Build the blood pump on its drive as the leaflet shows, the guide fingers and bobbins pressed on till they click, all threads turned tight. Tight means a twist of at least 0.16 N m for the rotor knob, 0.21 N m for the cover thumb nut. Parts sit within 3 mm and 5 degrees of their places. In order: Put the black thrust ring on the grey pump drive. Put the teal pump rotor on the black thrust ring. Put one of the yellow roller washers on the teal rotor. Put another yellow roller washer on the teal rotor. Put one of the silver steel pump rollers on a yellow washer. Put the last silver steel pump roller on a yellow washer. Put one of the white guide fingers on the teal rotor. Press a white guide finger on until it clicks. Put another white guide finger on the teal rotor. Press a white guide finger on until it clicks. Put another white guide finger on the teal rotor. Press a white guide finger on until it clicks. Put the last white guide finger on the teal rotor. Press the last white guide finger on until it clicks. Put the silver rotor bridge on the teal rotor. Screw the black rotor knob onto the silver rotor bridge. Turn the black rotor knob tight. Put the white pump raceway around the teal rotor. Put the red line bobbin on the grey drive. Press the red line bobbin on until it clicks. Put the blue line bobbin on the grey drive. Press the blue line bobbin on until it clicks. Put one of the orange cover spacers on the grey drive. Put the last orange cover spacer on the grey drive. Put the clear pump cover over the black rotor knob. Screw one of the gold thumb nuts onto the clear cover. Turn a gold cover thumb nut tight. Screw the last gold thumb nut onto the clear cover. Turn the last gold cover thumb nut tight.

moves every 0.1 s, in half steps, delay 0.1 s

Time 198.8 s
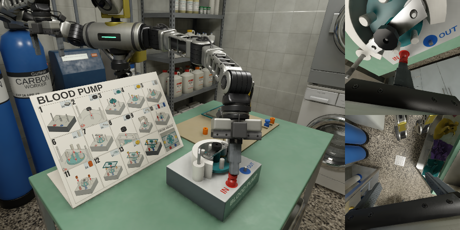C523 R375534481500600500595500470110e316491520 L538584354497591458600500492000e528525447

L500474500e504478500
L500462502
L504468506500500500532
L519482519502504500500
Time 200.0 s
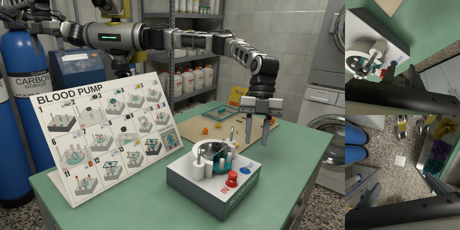C523 R375534481500600500595500470110e316491520 L562580384490593464596499472032e552520472

L561516586504516500500
L561516588504518500500
L559516590504518498500
L557516592504516498500
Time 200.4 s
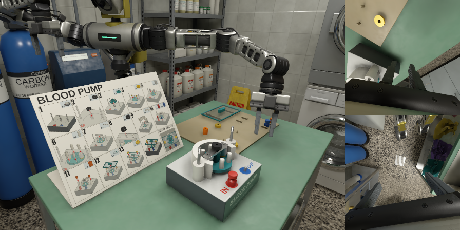C523 R375534481500600500595500470110e316491520 L576583404486594468592500460032e558518486

Re500498500 L555514592502516500500e514496556
L555516592502516500500e510500554
L553516592504516498500e506498552
L551516596504516498500
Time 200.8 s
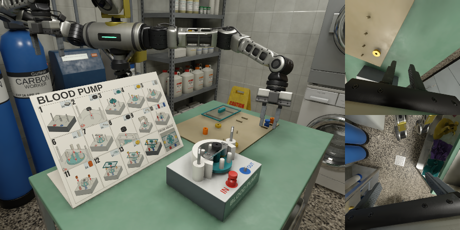C523 R375534481500600500595500470110e316491520 L588587424483595472586500449032e561516498

L549514596504516498500
L547514596504516498500
L545516595504516498500
L545516595502516498500
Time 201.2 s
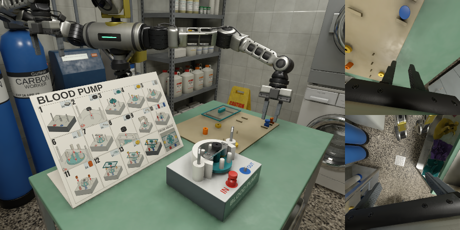C523 R375534481500600500595500470110e316491520 L599590446482595476579500439032e562516508

L541516593502516498500
L533522577502514498500
L524528555502510498500
L513524528
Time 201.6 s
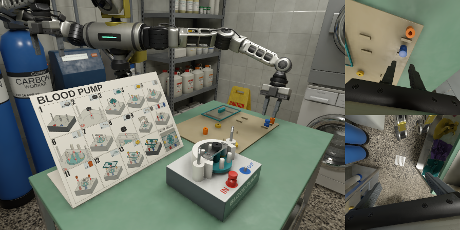C523 R375534481500600500595500470110e316491520 L607594464481596480572500431032e562518515

L504514508
L500506498
L500502498
hold
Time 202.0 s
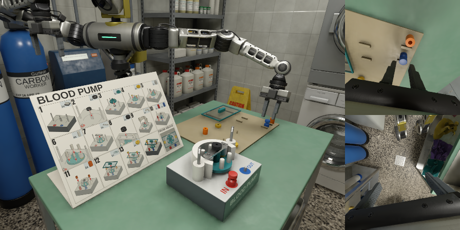C523 R375534481500600500595500470110e316491520 L608597466481596480571500430032e562520515

hold
L500518498
L500536498
L500542498
L500538500
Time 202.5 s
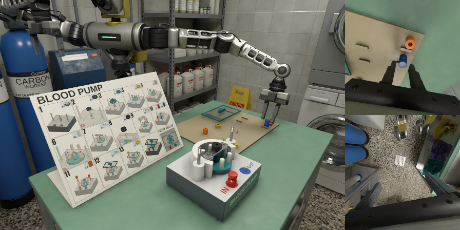C523 R375534481500600500595500470110e316491520 L608601466481596480571500430032e562522513

L500522500
L500508500
hold
hold
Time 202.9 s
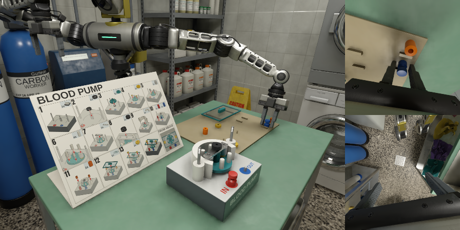C523 R375534481500600500595500470110e316491520 L608606466481596480571500430032e562525511

L500500502500500500468
hold
hold
hold
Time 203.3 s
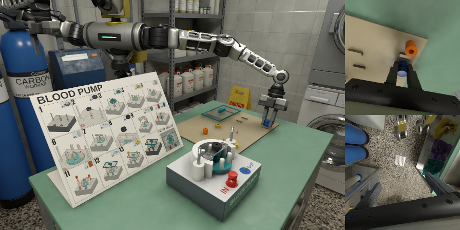C523 R375534481500600500595500470110e316491520 L608606466481596480571500430021e561525511

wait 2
L500490500
L498478496
L487472476500494502500
L474474455500486502500
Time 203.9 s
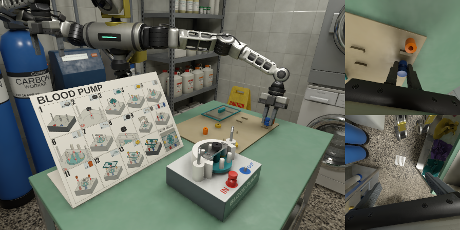C523 R375534481500600500595500470110e316491520 L607603465481596480572500431021e562524512

L462478433502480500500
L453480420500476500500
L449480412500474500500
L449480412500472500500
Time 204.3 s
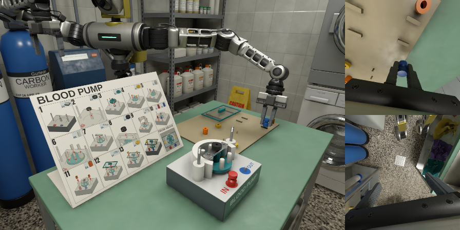C523 R375534481500600500595500470110e316491520 L598598450484596478582501443021e562519512

L449480412498472500500
L449480412498474500500
L449480412500474500500
L449480414500472500500
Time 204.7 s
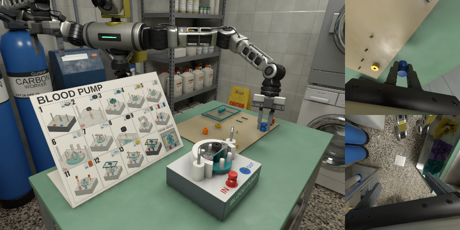C523 R375534481500600500595500470110e316491520 L587594430489596475592500461021e562516505

L449480414500472500500
L451480412500472500500
L449480412500472500500
L449480414500472500500
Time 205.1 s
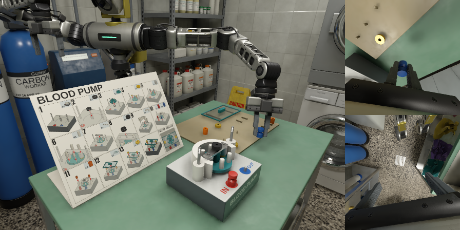C523 R375534481500600500595500470110e316491520 L576589410495596473598500481021e560516494

L451480414498472500500
L451480414498472500500
L449482414500474500500
L449484414500474500500
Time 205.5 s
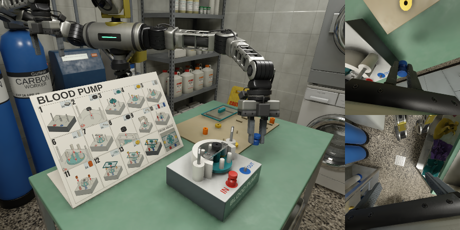C523 R375534481500600500595500470110e316491520 L564585391500596472600500502021e556519479

L451488414500472500500
L453494418500474500500e437506416
L460508433498480500500e442504428
L470518451498486500500
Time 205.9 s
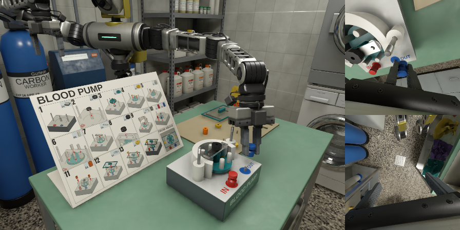C523 R375534481500600500595500470110e316491520 L554583373505596473598500521021e544522460

L487520474500492500500
L496512492
L500506500
hold
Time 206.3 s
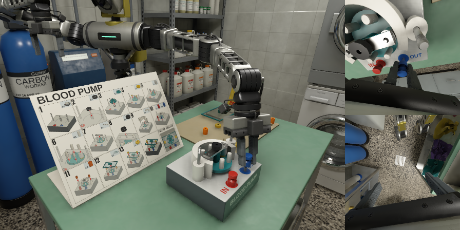C523 R375534481500600500595500470110e316491520 L551587368507596474596500526021e536523453

hold
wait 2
L500502502
L500506502
L500508500
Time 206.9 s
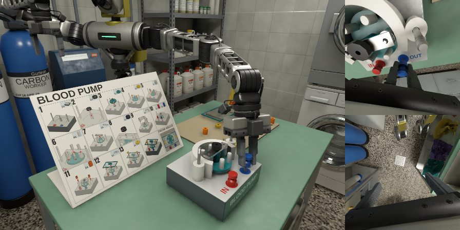C523 R375534481500600500595500470110e316491520 L551587368507596473596500526021e536523453

L500508498
L500508500
L500508500
L500508500
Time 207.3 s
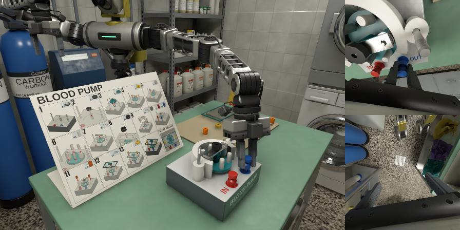C523 R375534481500600500595500470110e316491520 L551589368507596474596500526021e536524453

L500510500500500498500
L500510500
L500506500
L500502500
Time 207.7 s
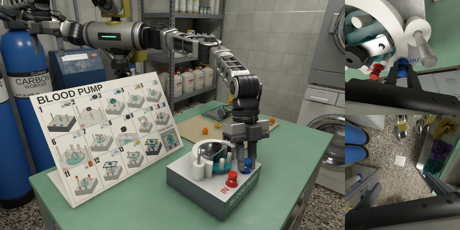C523 R375534481500600500595500470110e316491520 L551591368508596473596500526021e535525453

hold
hold
L500500500500500500510
L500500500500500500507
hold
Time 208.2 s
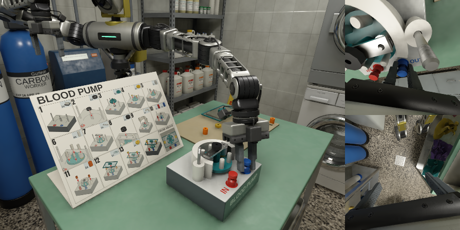C523 R375534481500600500595500470110e316491520 L551591368508596473596500526031e535525453

hold
L500490500
L500474500
L500462500
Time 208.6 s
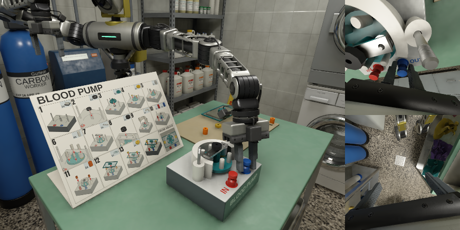C523 R375534481500600500595500470110e316491520 L551590368508596473596500526028e535525453

L500458500
L500468500
L502486496
L502500494
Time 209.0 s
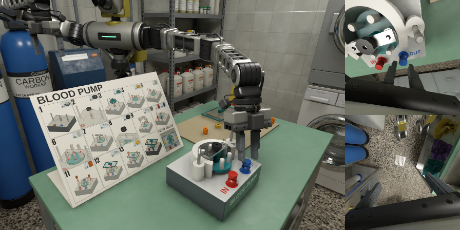C523 R375534481500600500595500470110e316491520 L551582368508596473596500526028e537522454

hold
hold
hold
L500500500500500500472
hold
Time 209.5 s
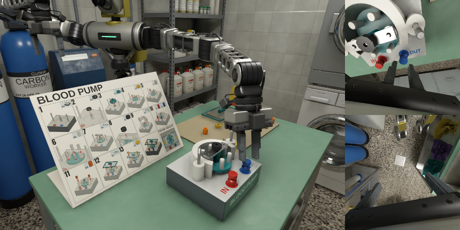C523 R375534481500600500595500470110e316491520 L551582367508596473596500526028e536522453

hold
hold
L500504500
L500512500
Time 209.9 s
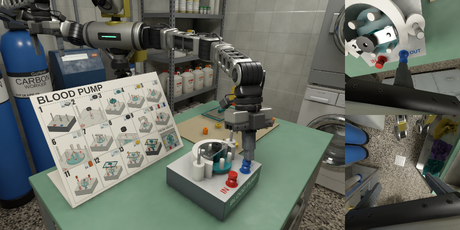C523 R375534481500600500595500470110e316491520 L551582367508596473596500526000e536522453

L500520500
L500526500
L500536500
L500548500
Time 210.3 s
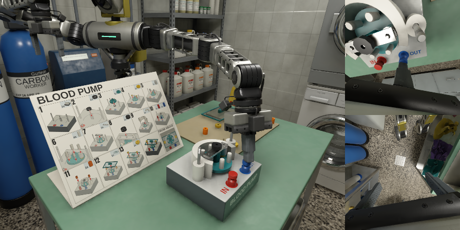C523 R375534481500600499595500470110e316490520 L551584367508596472596500527000e535523452

L500552500504500500500
hold
hold
L500532500
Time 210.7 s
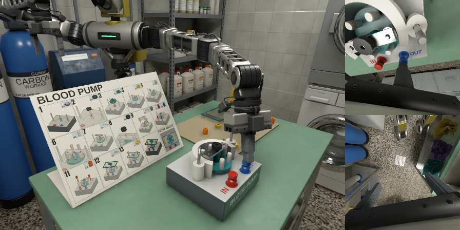C523 R374534482500600499595500470110e315491520 L551584367508595471596501527000e535523452

L500512500
L500492500
L500474500
L500462500
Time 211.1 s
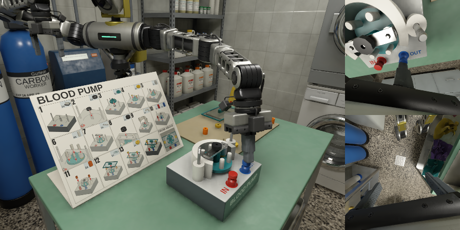C523 R375534480500600500595500470110e316491520 L551584367508596474596500527000e535523452

L500464504500500500531
L497464520
L493460542
L490452566
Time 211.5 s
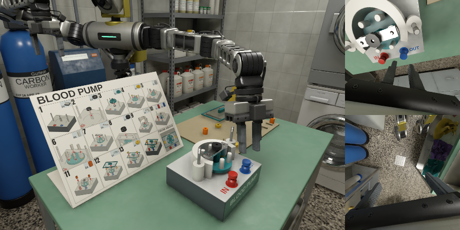C523 R375534480500600500595500470110e316491520 L551576369508596474596499527031e539520455

L485450583
L483464593
L483486597
L483516597
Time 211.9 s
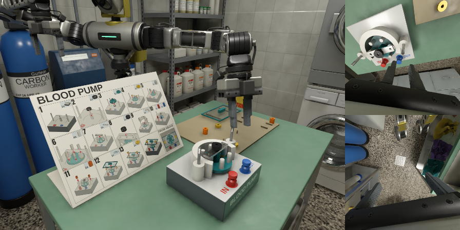C523 R375534481500600500595500470110e316491520 L548566386508596473596499527031e552517472

L483540593e533506583
Re500506500 L483550593e525510581
L483552593e519504579
L483550591500500502500e517498577
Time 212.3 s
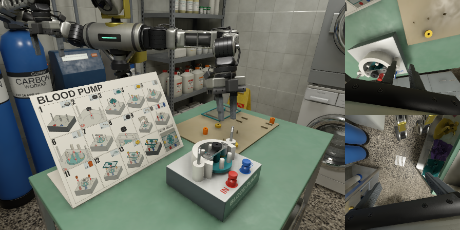C523 R375534481500600500595500470110e316491520 L544572407508596473596499527031e560518491

L485552593e511498576
L483550591e506496574
L483550591e502496572
L485550589e498494570
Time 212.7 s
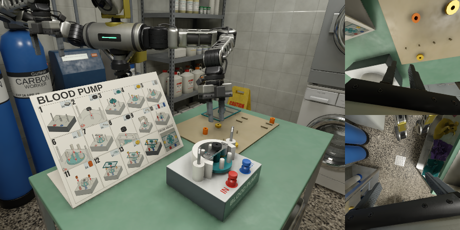C523 R375534481500600500595500470110e316491520 L540583427508596473596500527031e562517508

L485548585
L488548568
L492546546
L497532524
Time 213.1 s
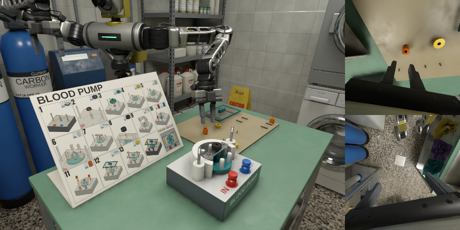C523 R375534481500600500595500470110e316491520 L537594445507596473596500527031e561515521

L500516508
L500506500
L500504498
L500502500
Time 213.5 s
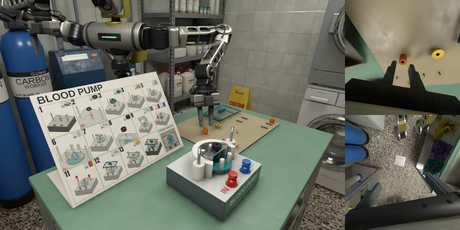C523 R375534481500600500595500470110e316491520 L537599448507596473596500527031e561515522

hold
hold
hold
L500514500
L500528500
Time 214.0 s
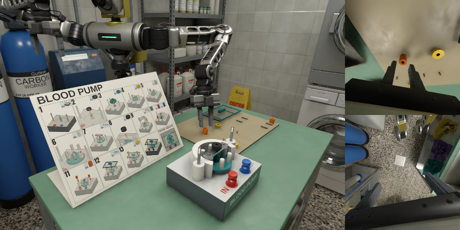C523 R375534481500600500595500470110e316491520 L537599448507596473596500527031e561515522

L500532500e504510490
L500528500
L498518500
hold
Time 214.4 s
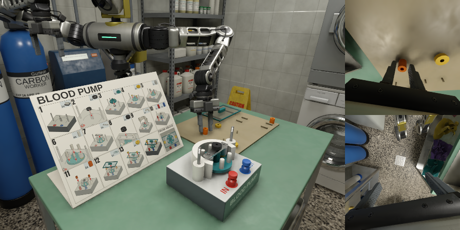C523 R375534481500600500595500470110e316491520 L537605448507596473596500527031e561516519

hold
L502500500500502500469
hold
L500500500
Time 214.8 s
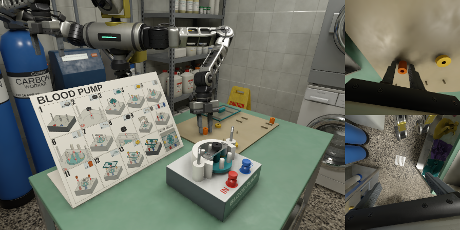C523 R375534481500600500595500470110e316491520 L537606449507596473597500526029e561516518

hold
hold
hold
L500488500
L498476496
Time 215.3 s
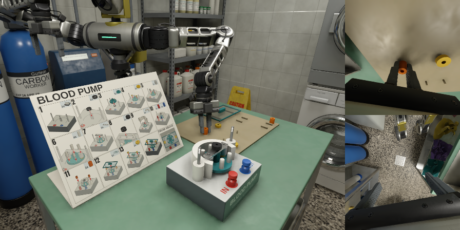C523 R375534481500600500595500470110e316491520 L537606448507596473597500526019e561516518

L495468476
L490462452
L484458427
L479454411
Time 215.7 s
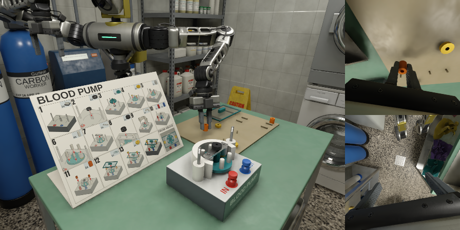C523 R375534481500600500595500470110e316491520 L535598441507596473597500526019e562516516

L479454405e495514418
L479454405e493512420
L479452403
L479452403
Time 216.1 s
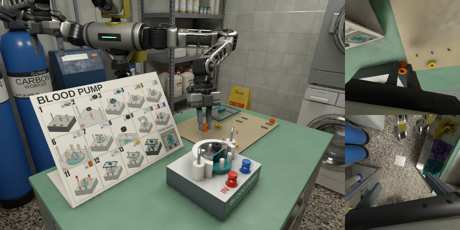C523 R375534481500600500595500470110e316491520 L530588420507596474597500526019e561518498

L479454405
L481456405
L481456403
L479458403
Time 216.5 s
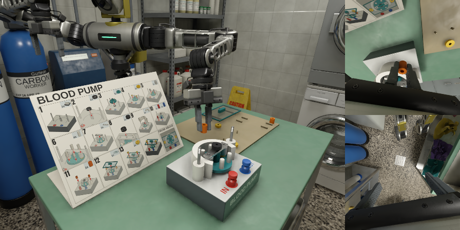C523 R375534481500600500595500470110e316491520 L526578398507596474597500526019e556518479

L479460403
L479460401498498500500e439482422
L479460403e431480420
L481464407e426482428
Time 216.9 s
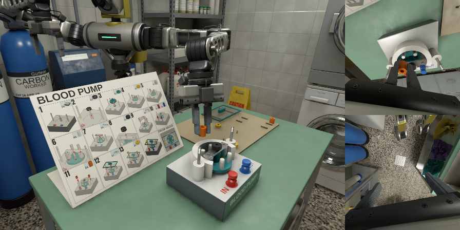C523 R375534481500600500595500470110e316491520 L521568376507596474596501526019e544515461

L485482422
L490498440
L495508468
L500510490
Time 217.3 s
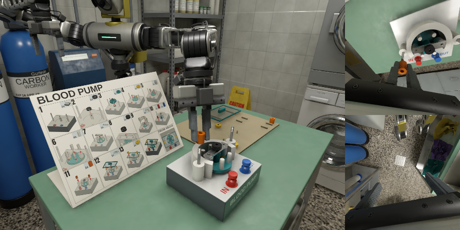C523 R375534481500600500595500470110e316491520 L517565361507596474596500527019e528513447

hold
L502502500
hold
hold
L500502500
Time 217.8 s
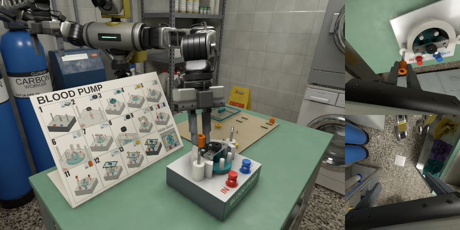C523 R375534481500600500595500470110e316491520 L517566361507596473596500527019e527514446

L500504500
L500506500502500500500
L500508500
L500510500
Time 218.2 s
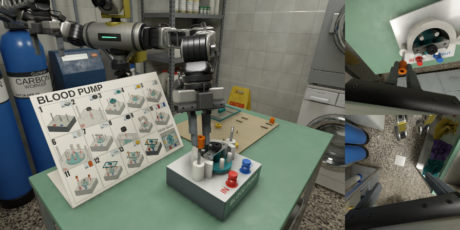C523 R375534481500600500595500470110e316491520 L517567361507596474596500527019e527514446

L500510500
L500510500
L500510500
L502510500
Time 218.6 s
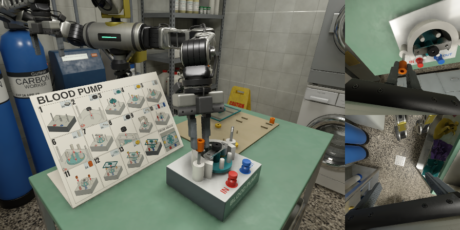C523 R375534481500600500595500470110e316491520 L517570361507596474596500527019e527515446

L502510500
L500510500
L500510500
L500510500
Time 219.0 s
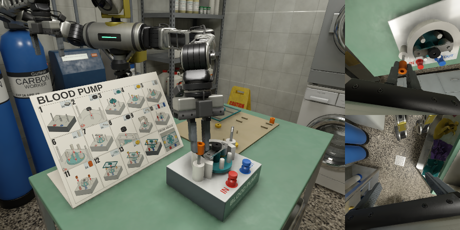C523 R375534481500600500595500470110e316491520 L517572361507596474596500527019e527516446

L500512500
L500512500
L500510500
L500508500
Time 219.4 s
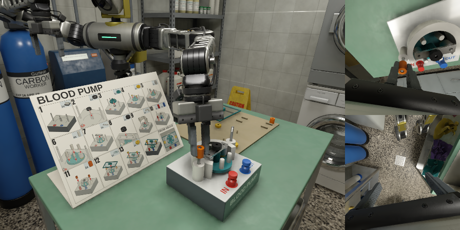C523 R375534481500600500595500470110e316491520 L517574361507596474596500527019e527517446

L500510500
L500512500
L500512500
L500510500
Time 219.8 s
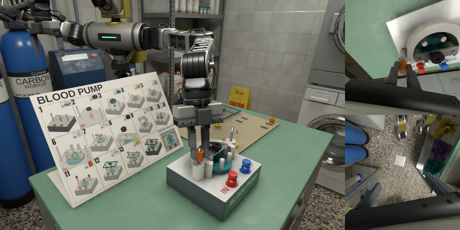C523 R375534481500600500595500470110e316491520 L517577361507596474596500527019e526518446

L500508500
L500510500
L500512500
L500510500
